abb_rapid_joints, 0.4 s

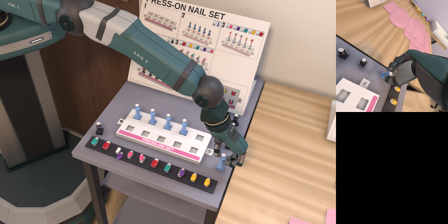R joints -33 81 32 43 4, 675 424 42, -21 -9 -97, 85 48 -23, 16, tips 15 32 124, 24 62 125, 6 63 125. Torso joints 650. Base. Camera 1100 -26 828, -59 37 -72, 51 86 2
MoveAbsJ [-33.2,81.0,32.1,43.0,4.2], vmax, fine, tool0;
g_MoveTo 15.8;
Set_thumb [15.5,31.6,124.5];
Set_index [23.6,62.1,125.3];
Set_middle [6.5,62.9,124.9];
Set_torso [650.0];
Set_base [0.0,0.0,0.0];

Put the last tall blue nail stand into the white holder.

MoveAbsJ [-33.2,81.4,31.7,43.0,4.2], vmax, fine, tool0;
g_MoveTo 5.4;
Set_thumb [14.5,33.7,124.6];
Set_index [23.7,54.3,125.5];
Set_middle [6.5,56.5,124.9];
Set_base [0.3,0.0,0.0];
